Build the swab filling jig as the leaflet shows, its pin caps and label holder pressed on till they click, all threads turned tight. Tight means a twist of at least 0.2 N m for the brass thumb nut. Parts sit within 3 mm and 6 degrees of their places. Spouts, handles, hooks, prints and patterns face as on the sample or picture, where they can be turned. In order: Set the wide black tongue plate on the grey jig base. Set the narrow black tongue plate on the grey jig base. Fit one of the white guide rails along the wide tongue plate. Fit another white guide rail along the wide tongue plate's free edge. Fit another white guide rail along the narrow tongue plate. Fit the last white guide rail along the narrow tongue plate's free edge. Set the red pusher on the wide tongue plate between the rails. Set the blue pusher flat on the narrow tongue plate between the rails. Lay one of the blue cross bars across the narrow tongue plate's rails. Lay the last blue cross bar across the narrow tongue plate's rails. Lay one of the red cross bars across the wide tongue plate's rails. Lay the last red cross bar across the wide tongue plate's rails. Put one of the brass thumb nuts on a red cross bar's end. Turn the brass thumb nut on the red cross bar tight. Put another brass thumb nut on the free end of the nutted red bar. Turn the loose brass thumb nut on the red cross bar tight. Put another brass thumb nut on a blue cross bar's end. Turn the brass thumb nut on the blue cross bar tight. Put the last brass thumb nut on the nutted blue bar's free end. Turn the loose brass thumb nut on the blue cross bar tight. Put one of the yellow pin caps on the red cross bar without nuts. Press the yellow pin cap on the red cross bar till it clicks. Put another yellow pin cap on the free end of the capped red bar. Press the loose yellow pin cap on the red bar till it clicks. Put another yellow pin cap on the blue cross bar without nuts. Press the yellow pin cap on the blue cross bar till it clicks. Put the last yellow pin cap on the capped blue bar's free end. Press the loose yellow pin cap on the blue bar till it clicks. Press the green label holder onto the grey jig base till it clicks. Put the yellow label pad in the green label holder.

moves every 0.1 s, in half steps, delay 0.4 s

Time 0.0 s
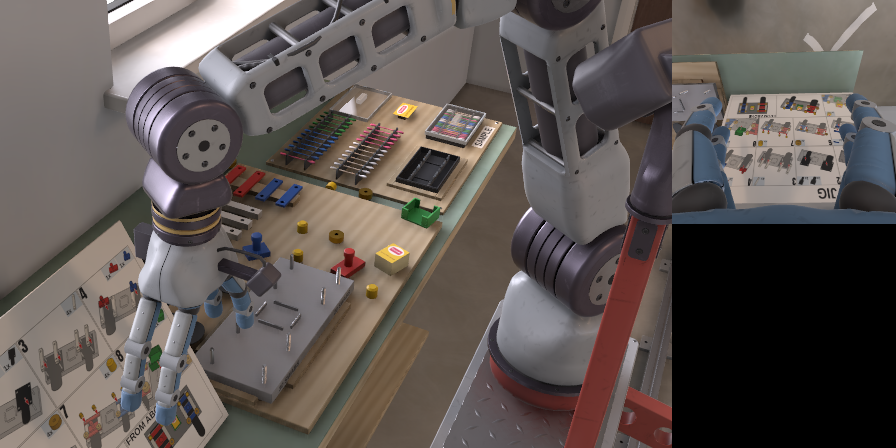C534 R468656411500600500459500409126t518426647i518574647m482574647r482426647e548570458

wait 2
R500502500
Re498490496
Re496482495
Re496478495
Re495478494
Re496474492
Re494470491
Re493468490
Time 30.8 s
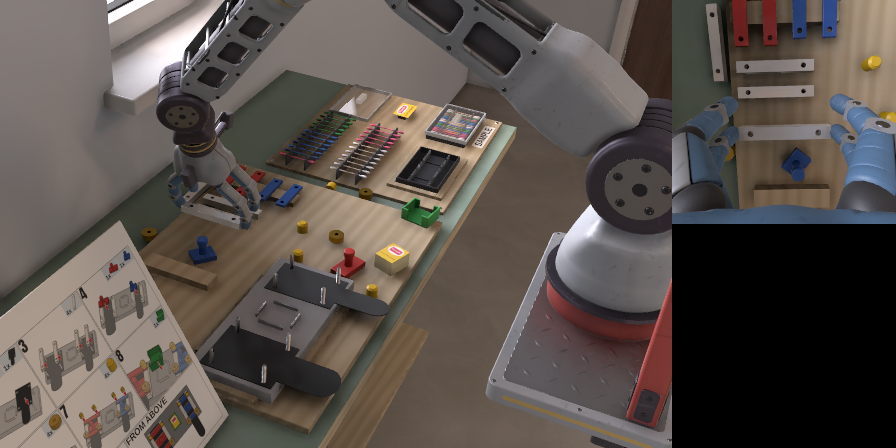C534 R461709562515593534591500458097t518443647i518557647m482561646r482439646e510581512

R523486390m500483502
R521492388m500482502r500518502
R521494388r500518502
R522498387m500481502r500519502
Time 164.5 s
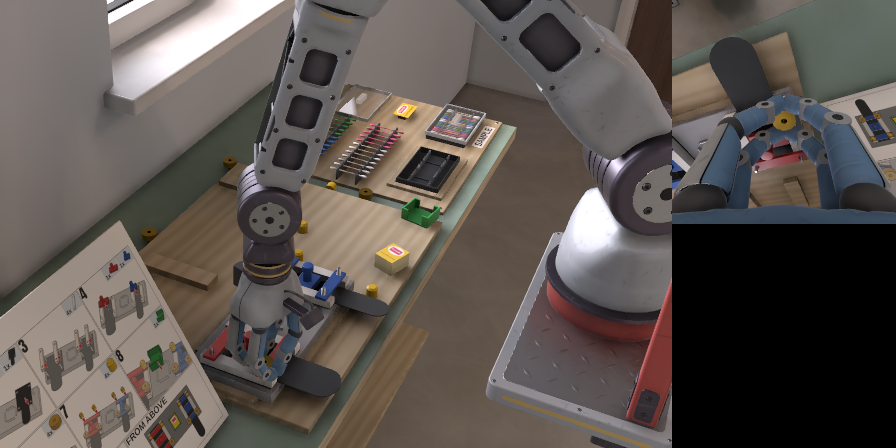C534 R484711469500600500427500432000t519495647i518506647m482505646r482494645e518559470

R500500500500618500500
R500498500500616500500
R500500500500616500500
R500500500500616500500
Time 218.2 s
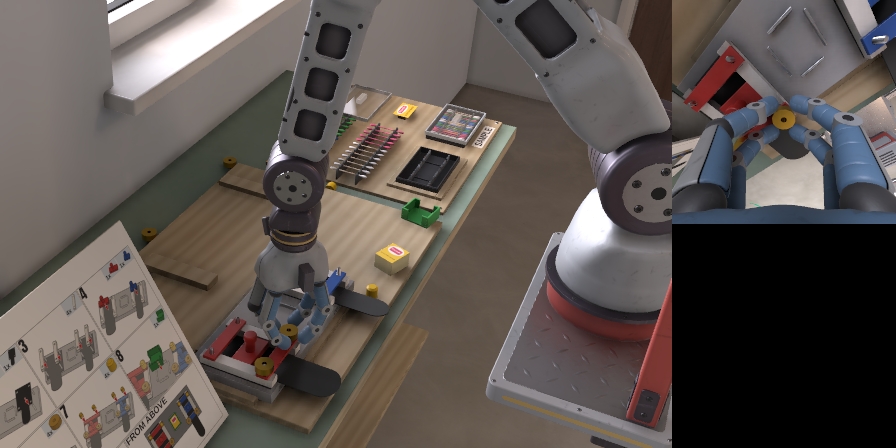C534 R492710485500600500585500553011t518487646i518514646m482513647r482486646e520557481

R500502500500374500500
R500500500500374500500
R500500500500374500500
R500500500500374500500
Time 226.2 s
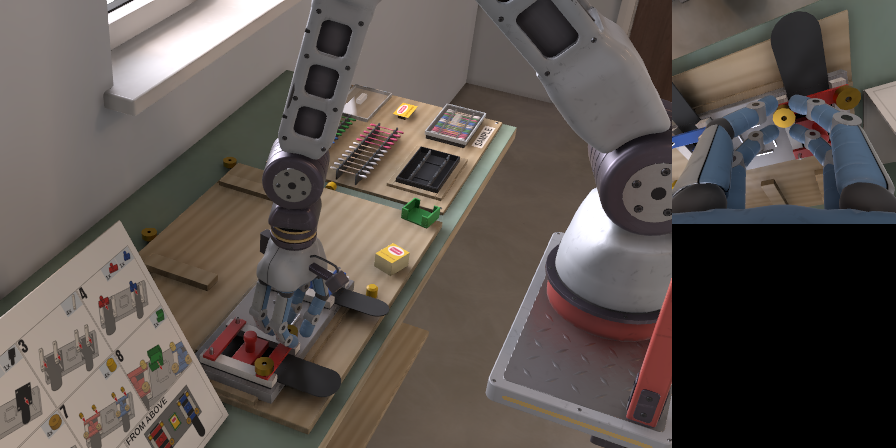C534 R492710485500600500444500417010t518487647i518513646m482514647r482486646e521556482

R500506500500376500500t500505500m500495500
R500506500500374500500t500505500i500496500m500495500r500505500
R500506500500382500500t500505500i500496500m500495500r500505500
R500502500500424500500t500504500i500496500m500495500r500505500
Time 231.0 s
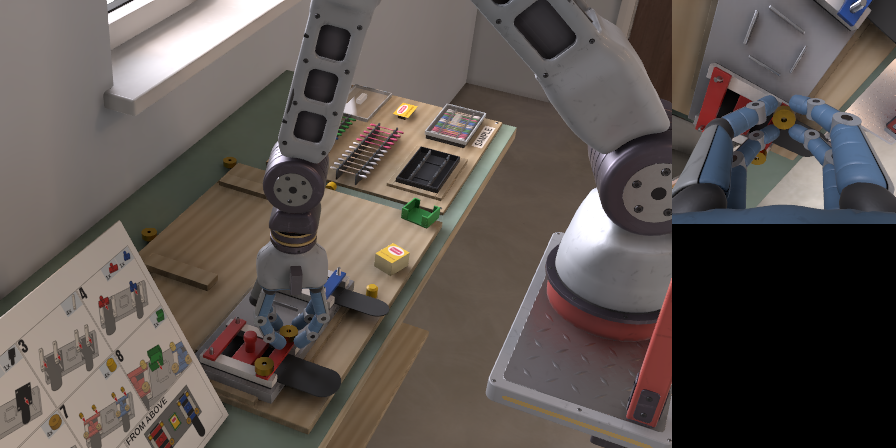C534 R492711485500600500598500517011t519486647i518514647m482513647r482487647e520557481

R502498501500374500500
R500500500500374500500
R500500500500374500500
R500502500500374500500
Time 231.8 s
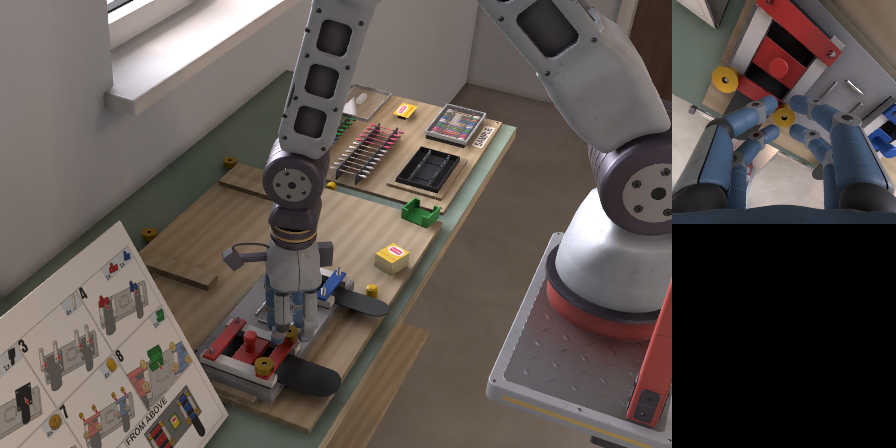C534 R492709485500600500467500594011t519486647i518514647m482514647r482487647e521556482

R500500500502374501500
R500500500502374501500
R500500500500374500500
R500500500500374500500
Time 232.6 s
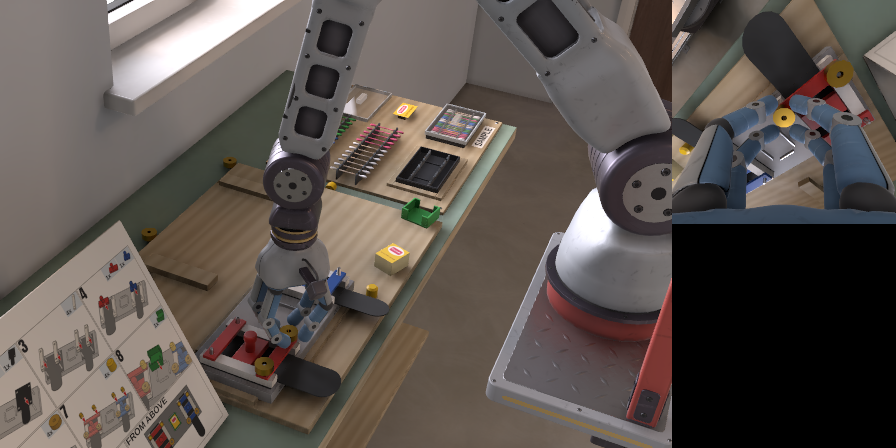C534 R492709485500600500415500447011t519486647i518514647m482514647r482487647e521556482

R500500500500374500500t500502500i500498500m500498500r500502500
R500502500500374500500t500505500i500495500m500495500r500506500
R500506500500374500500i500495500m500495500
R500506500500374500500t500505500i500495500m500495500r500506500
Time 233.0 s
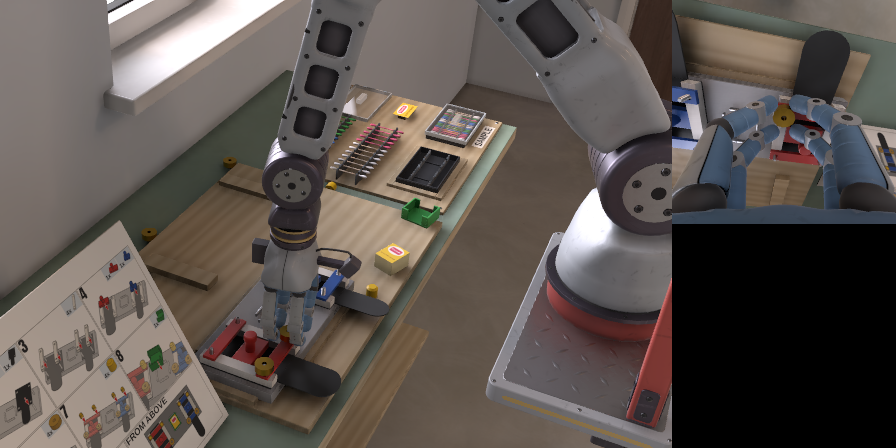C534 R492710485500600500488500401011t519486647i518514647m482514647r482487647e521556481

R500506500500382500500t500505500i500495500m500494500r500505500
R500502500500422500500t500501500i500498499m500498499r500503499
R500502500t500506497i500490496m500490496r500511495
Rt500511495i500483492m500483492r500518491
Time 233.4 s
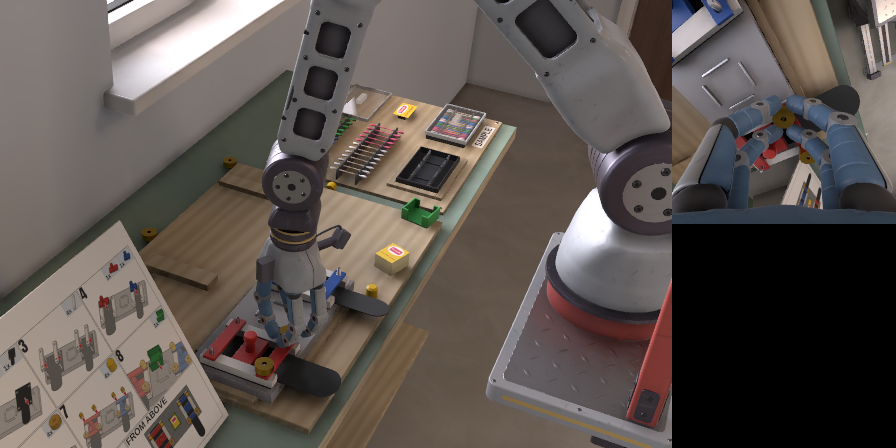C534 R492710485500600500570500429003t519491647i518510647m482509647r482491647e520557482

Rt500508497i500488495m500488495r500513494
R500500500500508500500
R500500500500546500500t500507497i500490495m500487494r500514493
R500500500500588500500t500508496i500489495m500486493r500515493
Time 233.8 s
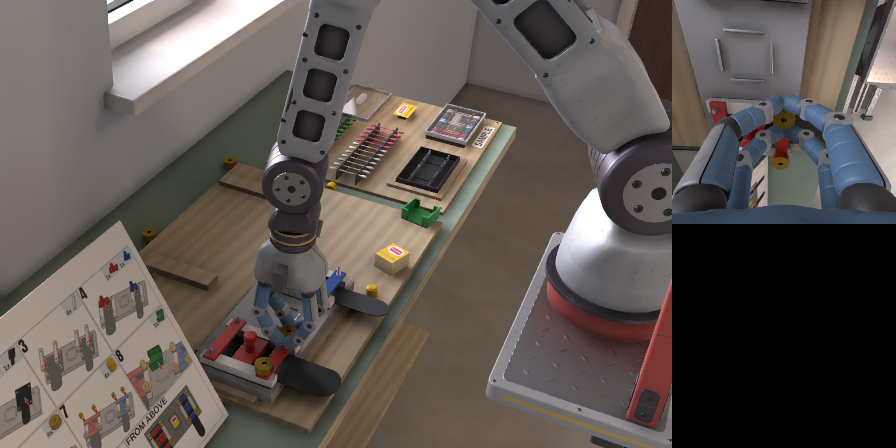C534 R492711485500600500594500467000t519494646i518506646m482506646r482494647e520557482

R500500500500612500500i500488494m500487493r500514493
R500500500500618500500t499509495
R500500500500618500500t499511494i500486493m500484492r500516492
R500498500500618500500t499512494i500484492m500482491r500517491
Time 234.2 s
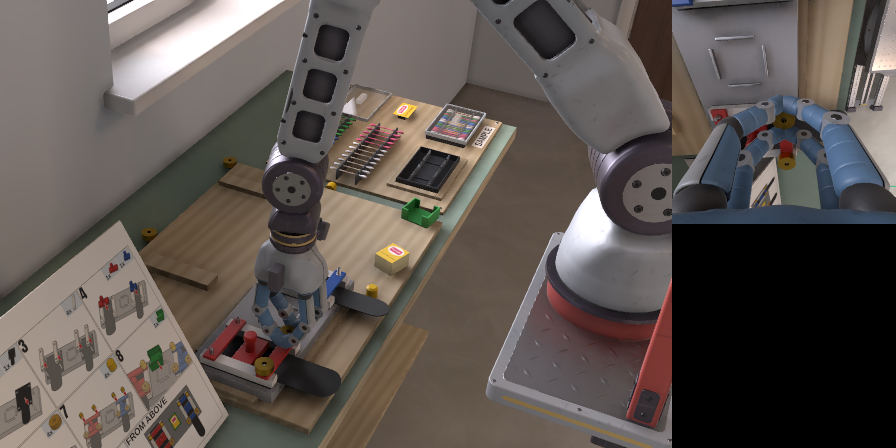C534 R492711485500600500585500448000t519496646i518503645m482504646r482497646e520557482

R500498500500618500500t500513493i500483491m500481490r500518490
R500500500500618500500
R500500500500616500500
R502500501500616500500
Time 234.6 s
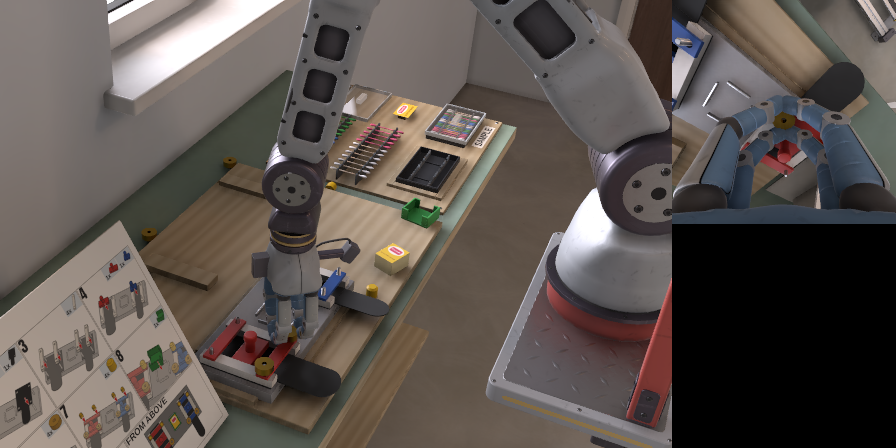C534 R492711485500600500519500402000t519495646i518503645m482505646r482497646e520557482

R502500501500618500500
R502500501500618500500
R501500498500618500500
R500500500500618500500
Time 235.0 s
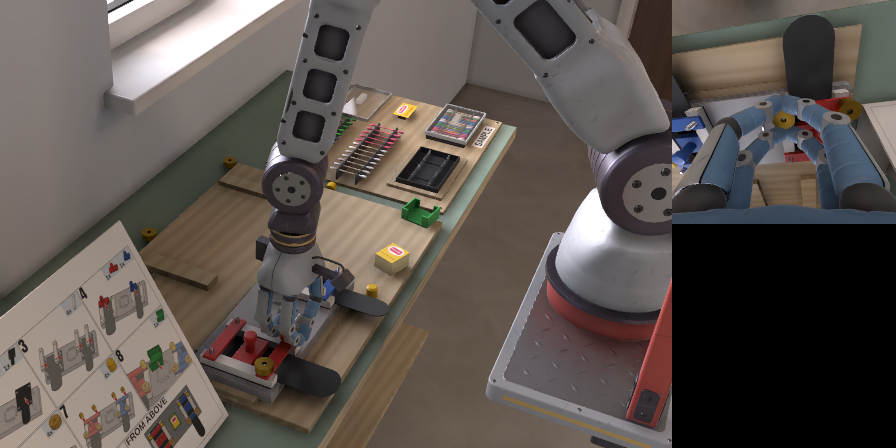C534 R492711485500600500441500419000t519493647i518504645m482505647r482498645e520557482

R500500500499618502500
R500500500499618502500
R500500500500618500500
R500500500500616500500
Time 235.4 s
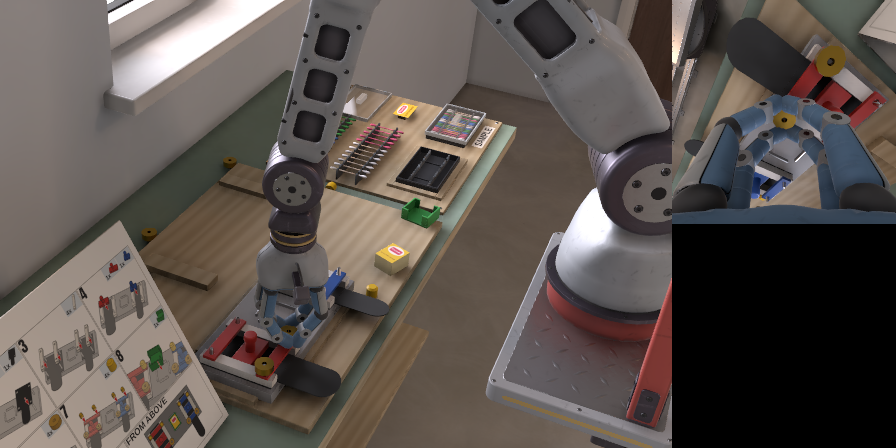C534 R492711485500600500400500490000t519493647i518504645m482507647r482497645e520557482

R500500500500616500500
R500500500500618500500
R500500500500618500500
R500500500500618500500
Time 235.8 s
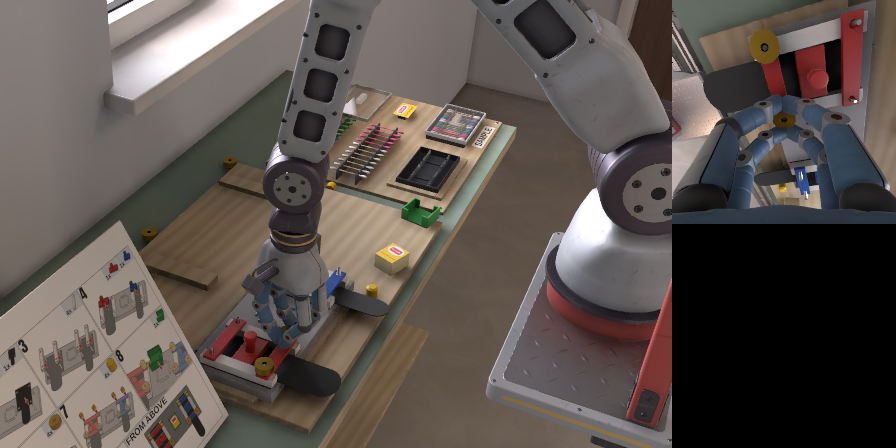C534 R492711485500600500426500567000t519493647i518504645m482507647r482497645e520557482

R500500500500618500500
R500500500500618500500
R500500500500618500500
R500500500500618500500i500483491
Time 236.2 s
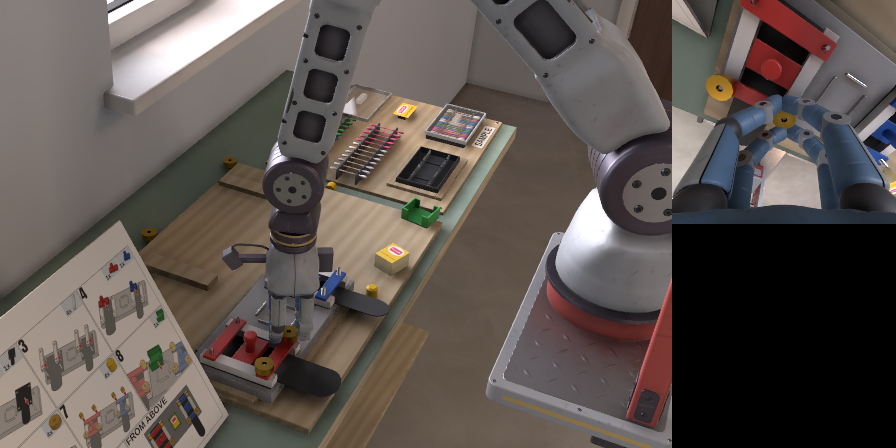C534 R492711485500600500500500600000t519493647i518503645m482507647r482497645e520557482

R500500500500618500500t499510495i500489494m500485492r500511494
R500500500500610500500t499500498i500501499m500497497r500499499
R500500500500570500500t499494500i500509501m500505499r500491501
R500500500500528500500t500494500i500509501m500506499r500490501
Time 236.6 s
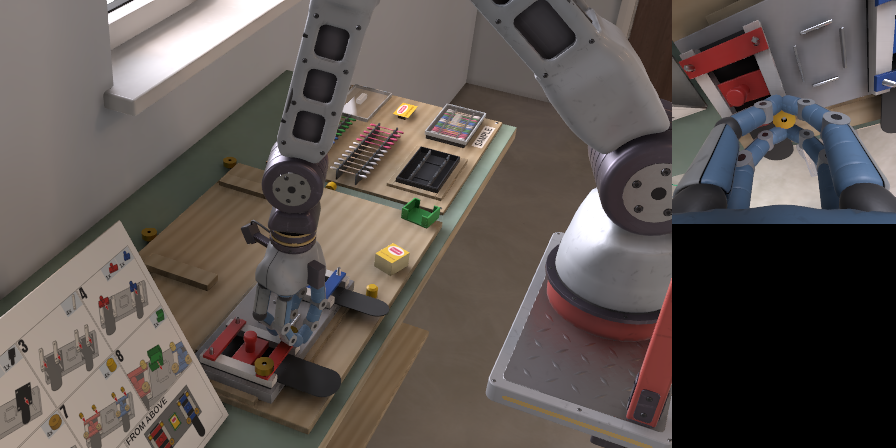C534 R492711485500600500574500567000t519493647i518503645m482507647r482497645e520557482

Ri500508501m500505500
Ri500505501r500495501
R500498500500492500500i500502500
R500496500500450500500r500499500
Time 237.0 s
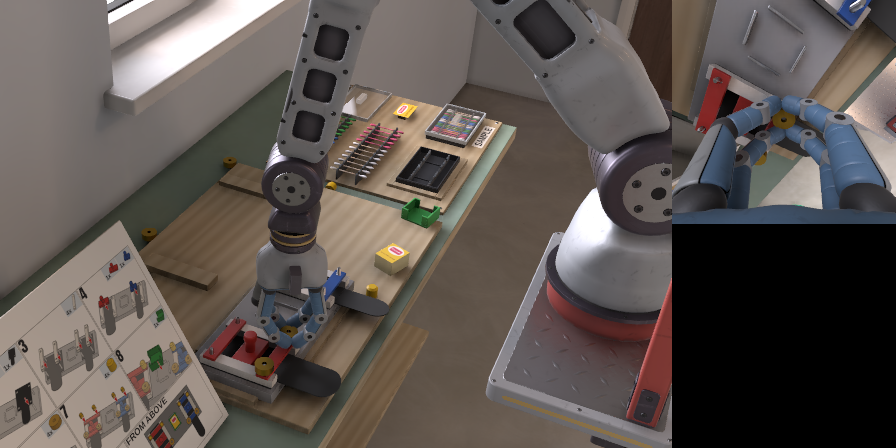C534 R492711485500600500599500512002t518490646i518508645m482509646r482493646e520557482

R500496500500404500500
R500496500500380500500
R500494500500376500500
R500496500500374500500
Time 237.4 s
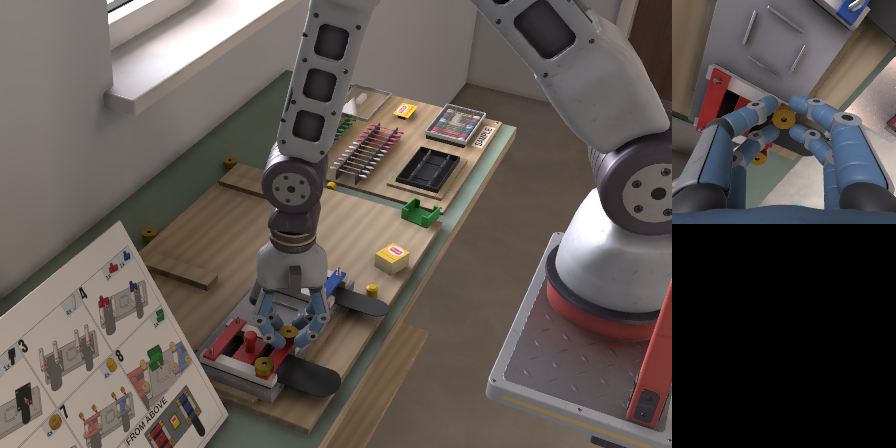C534 R492711485500600500599500516011t519487647i518514646m482513646r482486647e520557482

R500498500500374500500
R500500500500374500500
R500500500500374500500
R500500500500374500500
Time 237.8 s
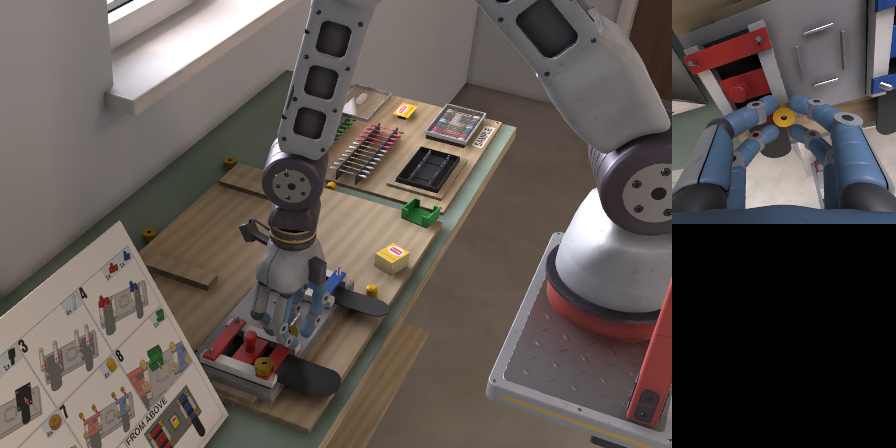C534 R492709485500600500555500584011t519487647i518514646m482513646r482486647e521557482

R500500500500374500500
R500500500500374500500
R500502500500374500500
R502500501500374500500
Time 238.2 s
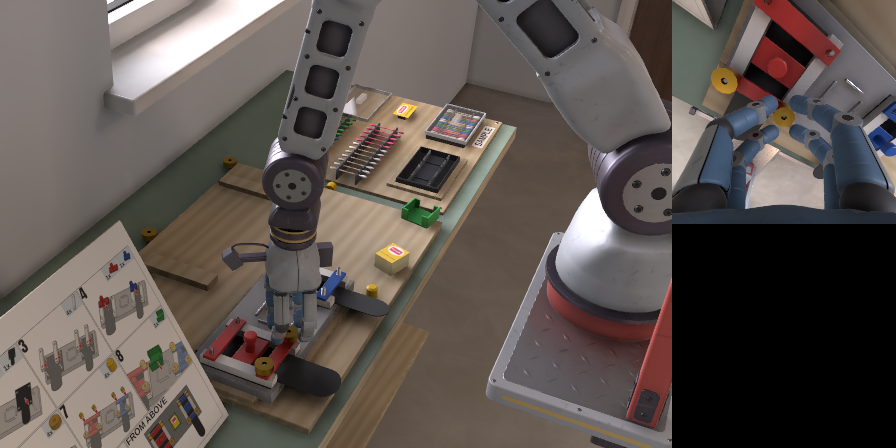C534 R492709485500600500469500595011t519487647i518514646m482513646r482486647e521556481

R502500501500374500500
R500500500500374500500
R498500499500374500500
R500500500500374500500
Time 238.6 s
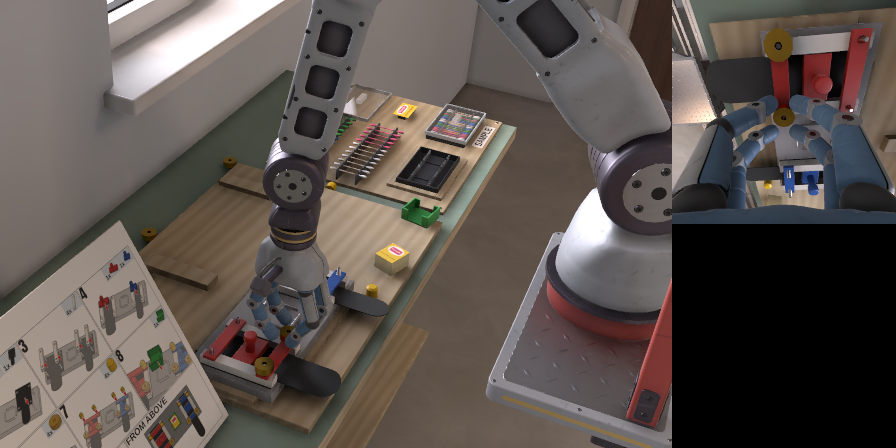C534 R492710485500600500406500535011t519487647i518514646m482513646r482486647e521556481

R500500500500374500500
R500500500501374498500
R500500500501374498500
R500500500500374500500
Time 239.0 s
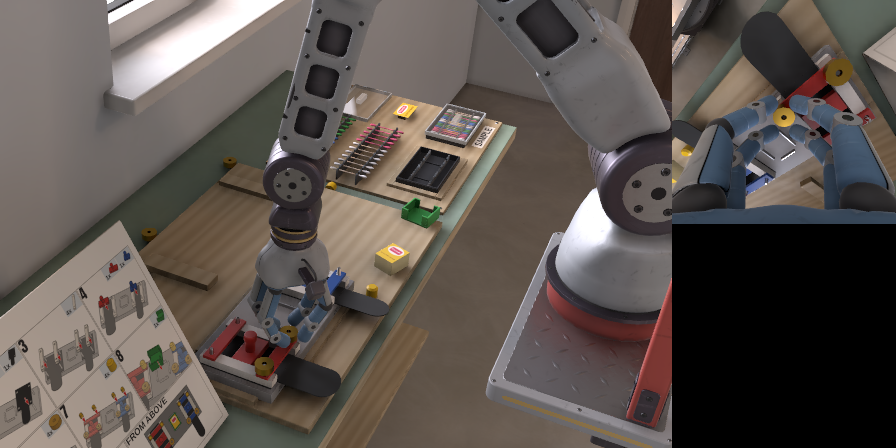C534 R492709485500600500414500449011t519487647i518514646m482513646r482486647e521556482

R500500500500374500500t500502500i500499500m500499500r500502500
R500502500500374500500t500505500i500496500m500496500r500505500
R500506500500374500500t500505500
R500506500500374500500t500505500i500496500m500495500r500505500
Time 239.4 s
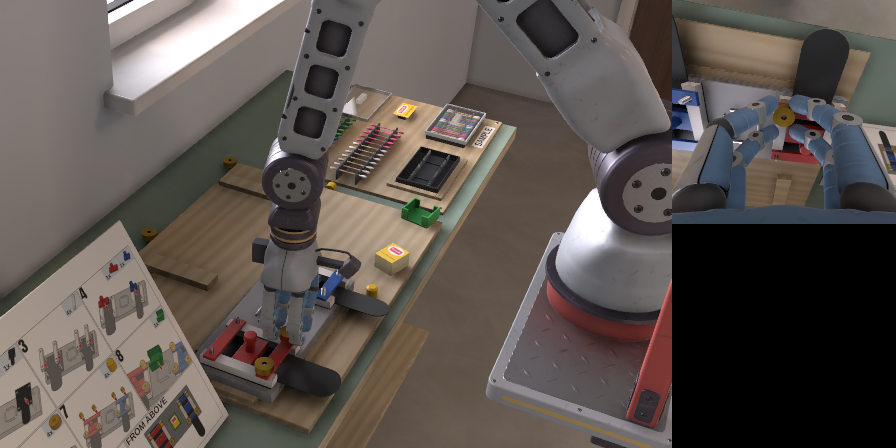C534 R492710485500600500486500401011t519487647i518514646m482513646r482486647e521556482

R500504500500382500500t500505500i500496500m500495500r500505500
R500502500500424500500i500496500m500495500r500502500
R500502500500470500500t499500500i500496500m500496500r500499500
Rt500502499i500499499m500498499r500503499
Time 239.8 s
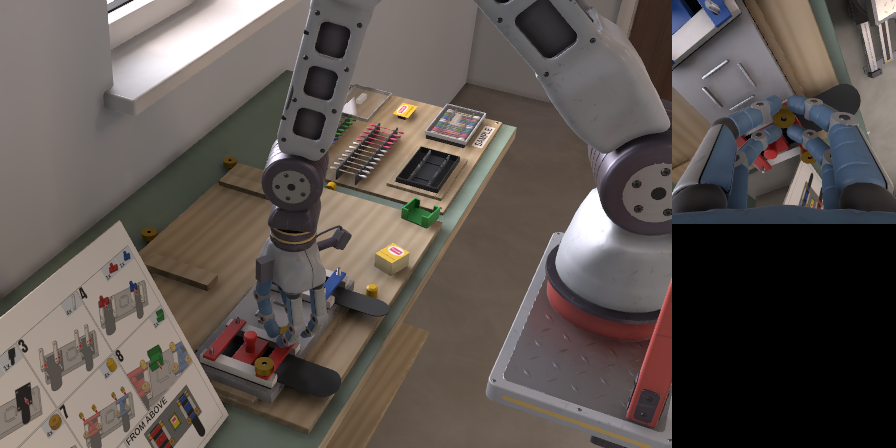C534 R492710485500600500569500427003t519491647i518511646m482510646r482490647e520557482

Rt500506497i500493496m500493496r500509496
R500500500500508500500t500511495i500488494m500488494r500516493
R500500500500546500500t500515492i500481490m500480489r500521489
R500500500500586500500t500517491i500478488m500477487r500524487
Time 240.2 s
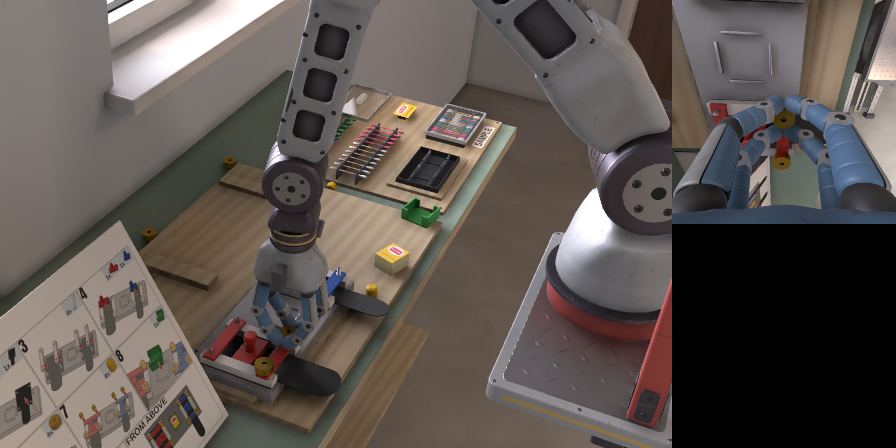C534 R492711485501600500594500465000t518494647i518508647m482506647r482491647e520557482

R500500500500610500500t500517491i500477488r500524487
R500500500500614500500i500477487m500476486r500524486
R500500500500614500500t500518490i500476486m500474485r500525485
R501500498500614500500t500520488i500473483m500471482r500528482
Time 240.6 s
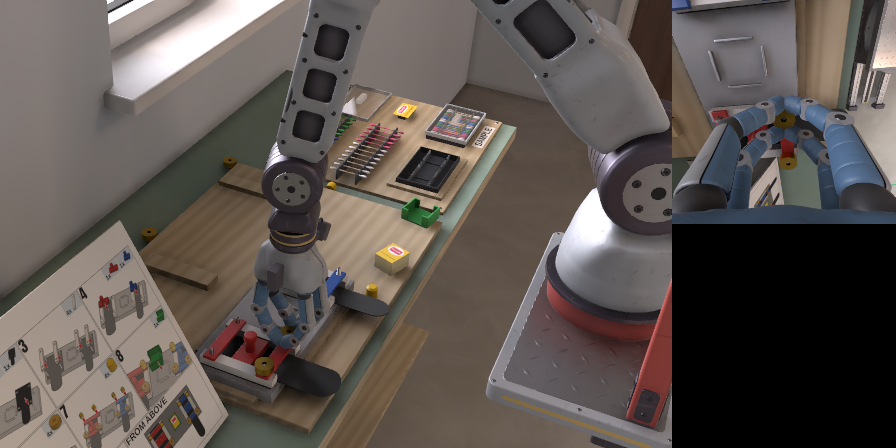C534 R492711485500600500584500446000t519496646i518506645m482506646r482495646e520557482

R501500498500616500500t500522487i500471482m500470481r500529481
R500500500500616500500
R500500500500614500500
R500498500500614500500
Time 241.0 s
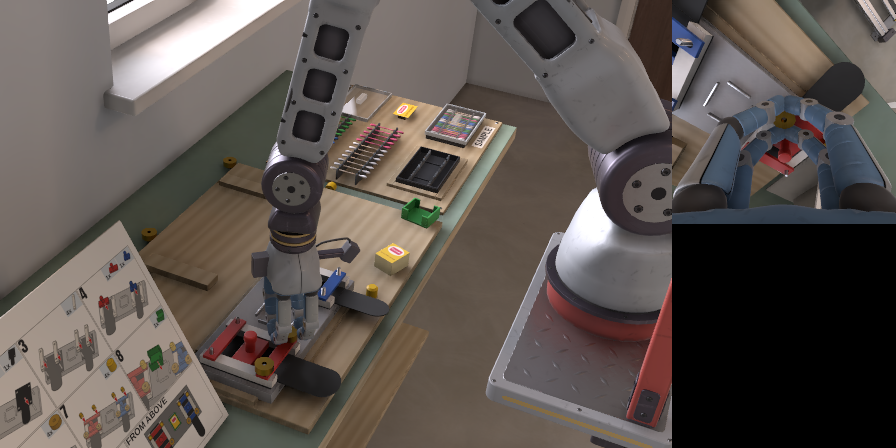C534 R492711485500600500520500402000t519496646i518506645m482505646r482495646e520557482

R500498500500616500500
R502500501500616500500
R502500501500614500500
R502500501500614500500
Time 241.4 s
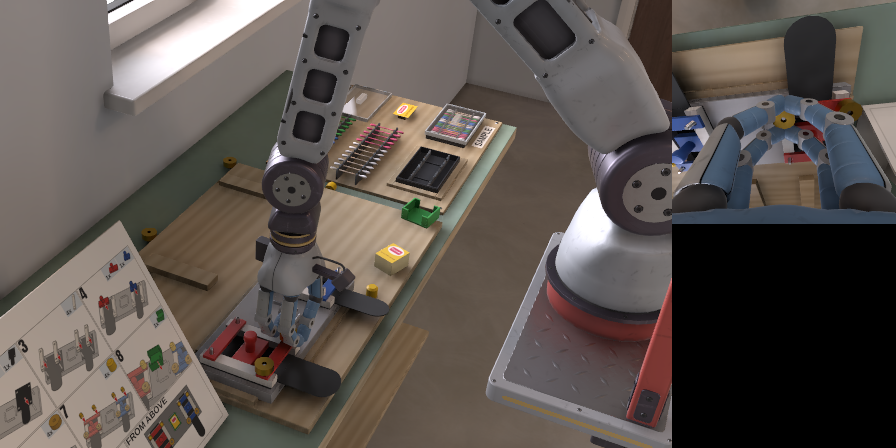C534 R492711485500600500442500418000t519496646i518506645m482505646r482496646e520557482

R500500500500614500500
R501500498500616500500
R501500498499616502500
R500500500499614502500
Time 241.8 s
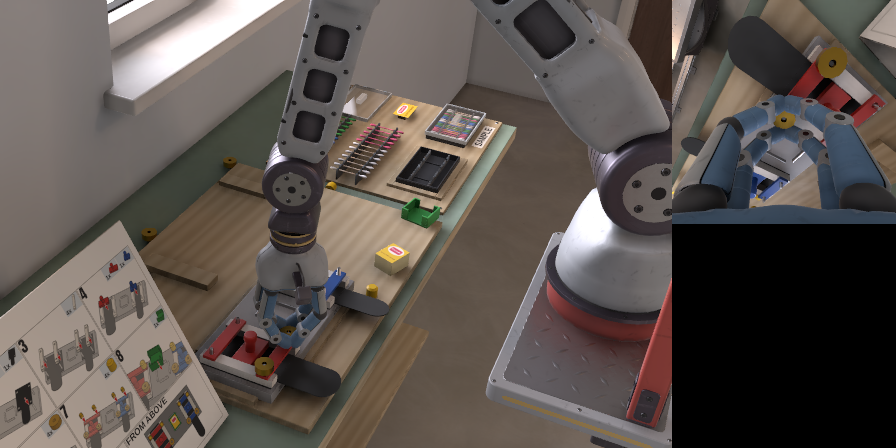C534 R492711485500600500401500486000t519496646i518506645m482505646r482496646e520557482

R500498500500614500500
R500500500500614500500
R500500500500616500500
R500500500500616500500
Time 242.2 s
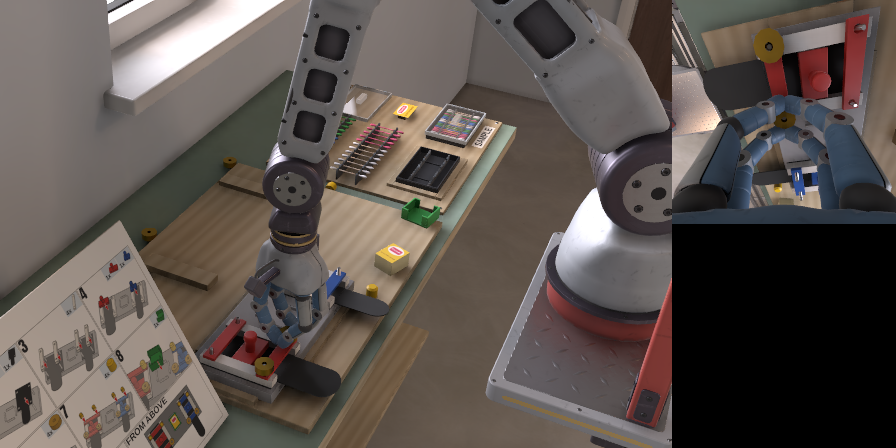C534 R492711485500600500422500563000t519496646i518506645m482505646r482496646e520557482

R500498500500614500500
R500500500500614500500
R500500500500616500500
R500500500500608500500
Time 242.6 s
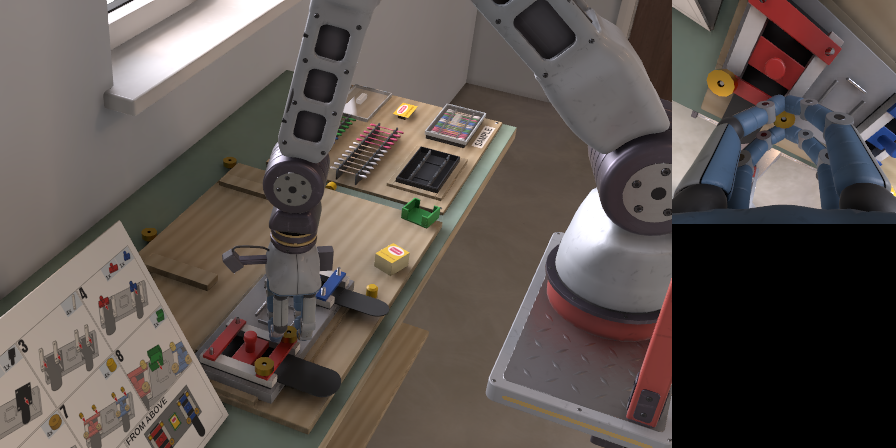C534 R492711485500600500493500600000t519496646i518506645m482505646r482496646e520557482

R500500500500570500500
Ri500473483
Rt499517490i500476486m500475485r500524485
Ri500477487m500476486
